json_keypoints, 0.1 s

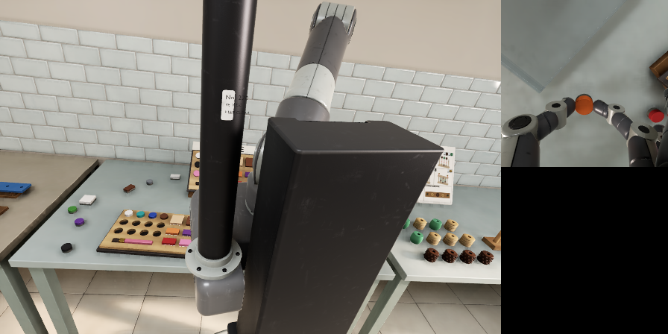R 456 -230 69, 5 3 -100, 86 51 5, 24, tips 0 -25 176, 30 114 165, 0 22 178, -30 114 165. Base. Camera -347 206 689, 84 -27 -48, -24 -96 11
{"arm": {"points": [449.7, -233.2, 188.8, 436.6, -241.3, 67.8, 474.5, -219.0, 70.2], "thumb": [0.0, -25.1, 176.0], "index": [30.3, 114.3, 165.0], "middle": [0.0, 22.2, 178.1], "ring": [-30.3, 114.4, 165.3]}, "base": [0.0, 0.0, 0.000]}

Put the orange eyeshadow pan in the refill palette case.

{"arm": {"points": [446.3, -185.6, 218.2, 438.5, -189.6, 97.6, 463.9, -175.3, 99.0], "thumb": [0.0, -22.3, 175.1], "index": [30.3, 111.3, 167.1], "middle": [0.0, 16.6, 176.3], "ring": [-30.3, 111.1, 167.3]}}
